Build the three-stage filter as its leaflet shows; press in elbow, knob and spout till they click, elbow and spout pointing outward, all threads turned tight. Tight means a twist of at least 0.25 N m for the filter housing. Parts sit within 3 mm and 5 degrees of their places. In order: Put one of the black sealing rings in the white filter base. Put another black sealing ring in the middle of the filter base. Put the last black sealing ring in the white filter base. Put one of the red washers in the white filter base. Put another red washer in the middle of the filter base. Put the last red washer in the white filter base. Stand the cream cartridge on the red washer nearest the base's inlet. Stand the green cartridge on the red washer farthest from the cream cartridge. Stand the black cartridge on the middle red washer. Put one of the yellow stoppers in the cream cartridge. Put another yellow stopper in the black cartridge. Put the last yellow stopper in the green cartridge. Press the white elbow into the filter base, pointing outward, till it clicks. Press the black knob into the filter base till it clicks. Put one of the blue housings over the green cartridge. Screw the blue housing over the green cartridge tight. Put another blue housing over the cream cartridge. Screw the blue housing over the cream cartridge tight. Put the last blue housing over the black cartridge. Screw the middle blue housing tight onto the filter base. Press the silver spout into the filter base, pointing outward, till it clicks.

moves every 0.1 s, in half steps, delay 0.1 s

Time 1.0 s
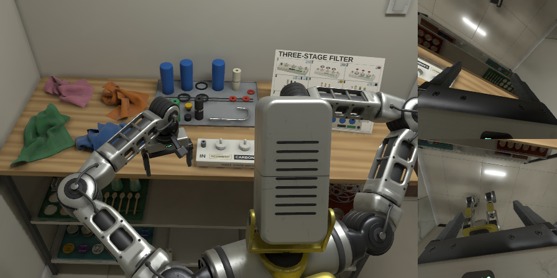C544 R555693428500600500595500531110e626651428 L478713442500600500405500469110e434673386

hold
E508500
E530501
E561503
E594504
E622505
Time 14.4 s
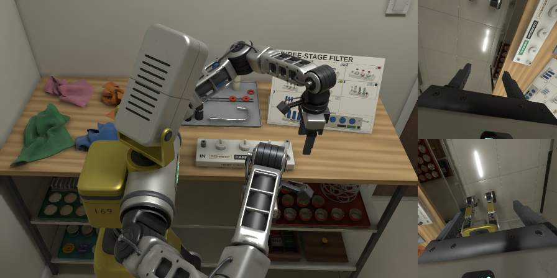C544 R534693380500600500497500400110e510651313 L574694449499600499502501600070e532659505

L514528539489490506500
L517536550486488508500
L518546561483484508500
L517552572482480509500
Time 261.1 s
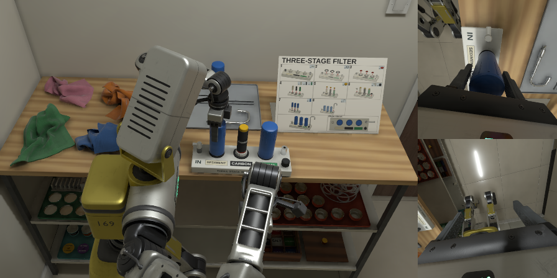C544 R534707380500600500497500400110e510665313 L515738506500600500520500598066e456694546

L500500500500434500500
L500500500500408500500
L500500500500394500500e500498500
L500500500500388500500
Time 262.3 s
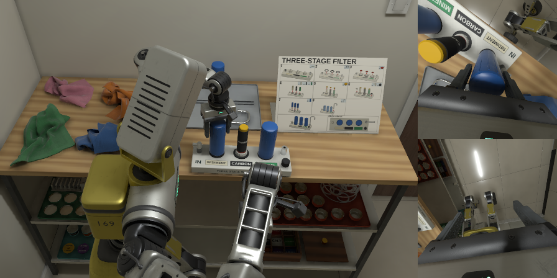C544 R534707380500600500497500400110e510665313 L515738506500600500412500452066e455688545

L500500500500390500500
L500500500500390500500e498492497
L500500500500388500500
L500500500500388500500
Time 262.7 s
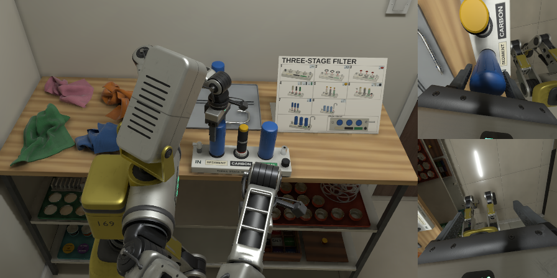C544 R534707380500600500497500400110e510665313 L515738506500600499476499403066e454686544

L500500500500388500500
L500500500501390502500
L500500500501390502500e502486496
L500500500502388499500
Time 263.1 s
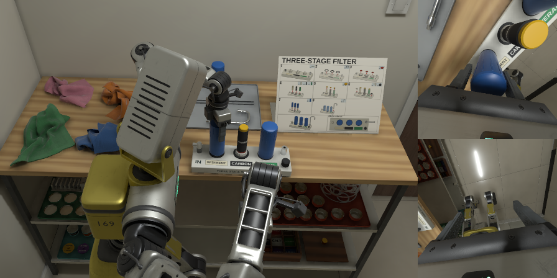C544 R534707380500600500497500400110e510665313 L515738506499600500555500416066e454682543

L500500500502388499500
L499500498500390500500
L500500500500418500500
L500500500500462500500
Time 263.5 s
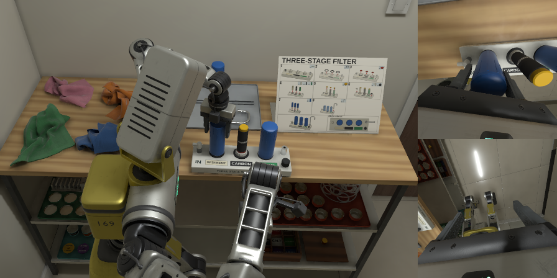C544 R534707380500600500497500400110e510665313 L515738506500600500597500476066e453677541

hold
hold
L500500500500500500485
hold
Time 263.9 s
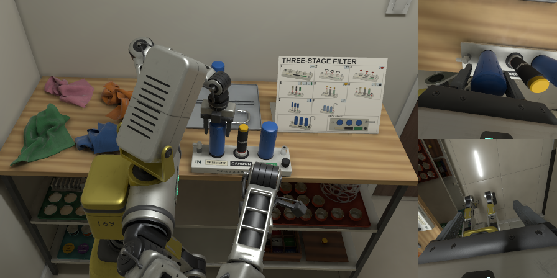C544 R534707380500600500497500400110e510665313 L515738506500600500598500481064e452677541

hold
hold
L497500500500506500500
L497500500500526500495
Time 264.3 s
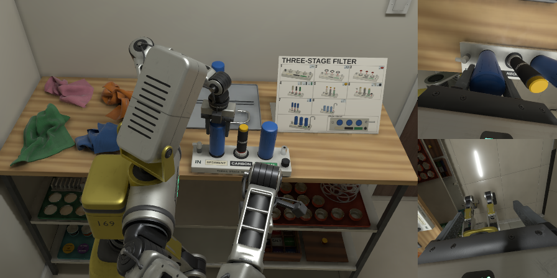C544 R534707380500600500497500400110e510665313 L516738506500600500598500479055e453677541

L497500500500552500500
L497500500500582500500
L497500500500602500500e504528509
L497500500500612500500
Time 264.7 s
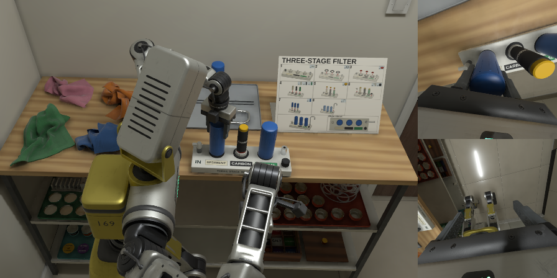C544 R534707380500600500497500400110e510665313 L516738506500600500573500432055e453681542

L497500500500614500500
L497500500500614500500
L497500500500614500500
L497500500500616500500
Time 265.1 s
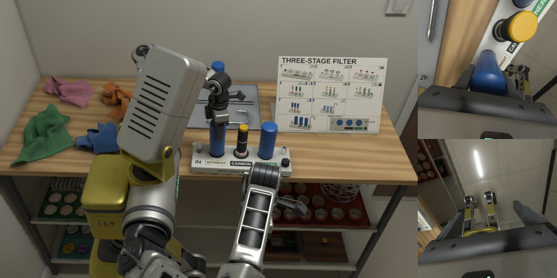C544 R534707380500600500497500400110e510665313 L516738506500600500499500400055e454685544

L498500501500616500500
L498500501500614500500
L498500501500614500500
L498500501500614500500e504518505
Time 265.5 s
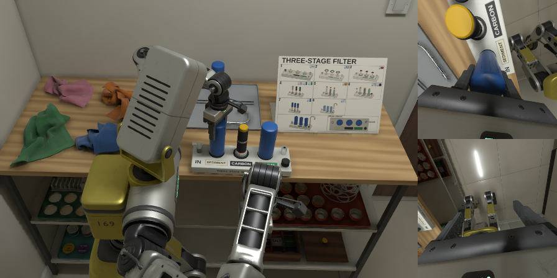C544 R534707380500600500497500400110e510665313 L516738506500600500425500434055e455687544

L498500501500614500500
L498500501500614500500
L498500501500614500500
L498500501500614500500
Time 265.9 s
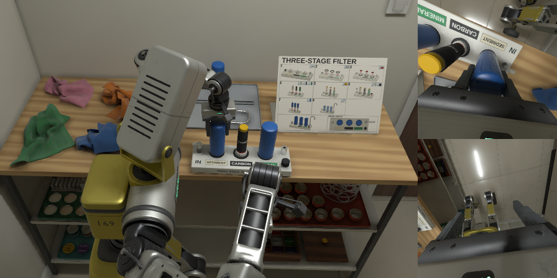C544 R534707380500600500497500400110e510665313 L516738506500600500401500512055e455690545

L498500501500614500500
L498500501500614500500
L498500501500614500500e504514502
L498500501500614500500
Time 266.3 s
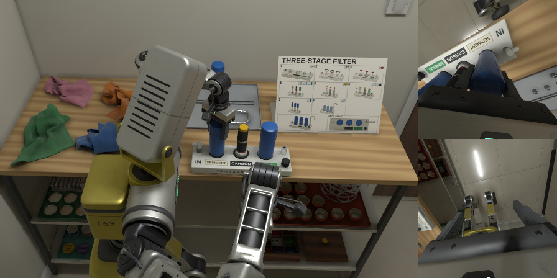C544 R534707380500600500497500400110e510665313 L516738506500600500442500582055e456692546

L498500501500614500500
L498500501500614500500
L498500501500602500500
L498500501500562500500
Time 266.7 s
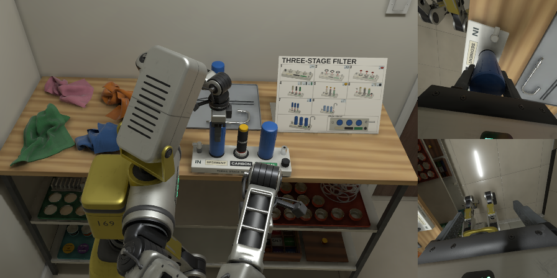C544 R534707380500600500497500400110e510665313 L515738506500600500519500598055e456694546

L498500501500522500500
hold
hold
L498500501500500500510
hold
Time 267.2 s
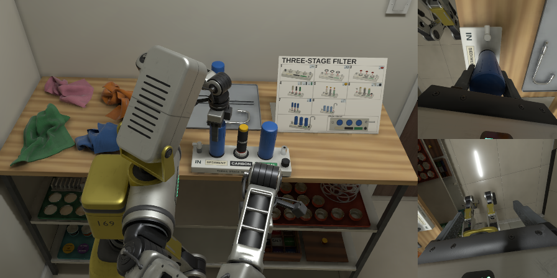C544 R534707380500600500497500400110e510665313 L515738506500600500529500596055e456694546

hold
hold
L500500500500494500500
L500500500500474500500
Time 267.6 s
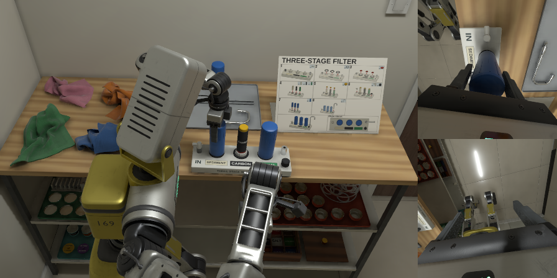C544 R534707380500600500497500400110e510665313 L515738506500600500529500596065e456694546

L500500500500448500500
L500500500500418500500
L500500500500394500500e500500500
L500500500500382500500
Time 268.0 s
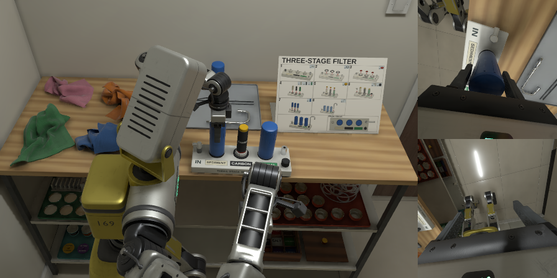C544 R534707380500600500497500400110e510665313 L515738506500600500482500598065e456693546

L500500500500380500500
L500500500500380500500
L500498500500380500500
L500500500500380500500
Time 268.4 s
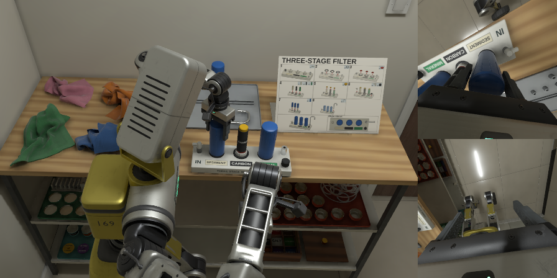C544 R533707380500600500497500400110e510665313 L515738506500600500412500548065e455691545

L500500500500380500500
L500500500500382500500e499496498
L500500500500382500500
L500500500500380500500
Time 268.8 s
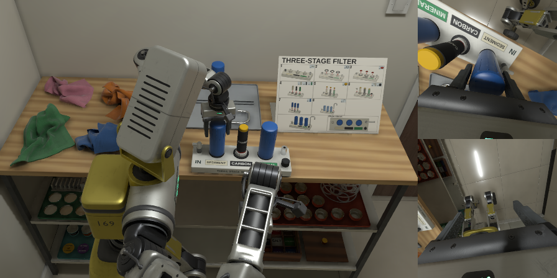C544 R533707380500600500497500400110e510665313 L515738506500600500407500463065e455689545

L499500498500380500500
L500500500500380500500
L500500500500380500500
L500500500500380500500e501488494
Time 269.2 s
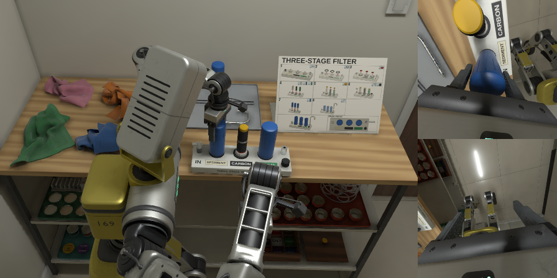C544 R533707380500600500497500400110e510665313 L515738506500600500471499404065e454685544

L500500500501382502500
L500500500500382500500
L500500500500380500500
L500500500500380500500
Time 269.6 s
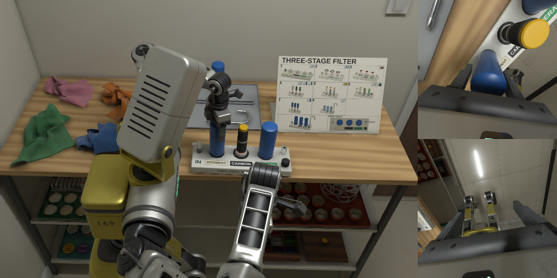C544 R534707380500600500497500400110e510665313 L515738506500600500555500417065e453681542

L502500499500392500500e501486494
L500500500501434502500
hold
hold
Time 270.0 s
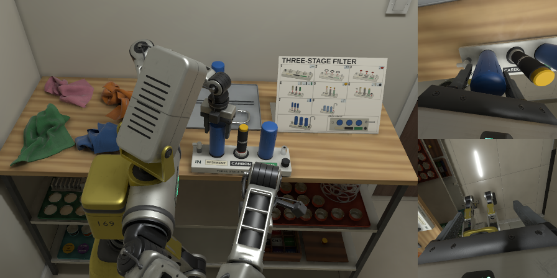C544 R533707380500600500497500400110e510665313 L515738506499600500594501465065e453679542

L500500500500500500486
hold
hold
L498500501500502500500
